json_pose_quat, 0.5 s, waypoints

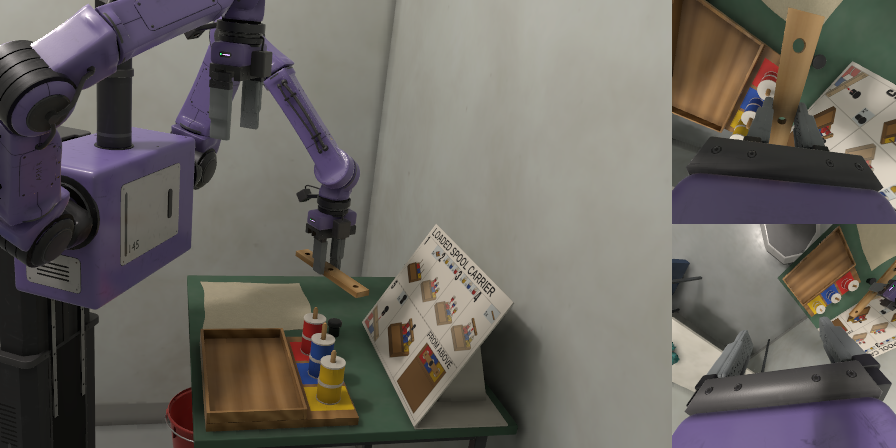R 339 -117 1355, 0 0 -100, 0 100 0, 94. L 406 241 1009, 0 1 -100, 61 79 1, 31. Base. Camera 769 -1071 1569, -25 91 -32, 95 29 10
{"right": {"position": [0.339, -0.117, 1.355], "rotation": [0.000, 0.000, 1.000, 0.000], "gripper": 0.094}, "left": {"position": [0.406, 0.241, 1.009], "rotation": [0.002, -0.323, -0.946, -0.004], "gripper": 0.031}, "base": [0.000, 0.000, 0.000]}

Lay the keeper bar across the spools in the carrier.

{"left": {"position": [0.438, 0.145, 0.969], "rotation": [0.000, -0.483, -0.875, -0.001], "gripper": 0.019}}
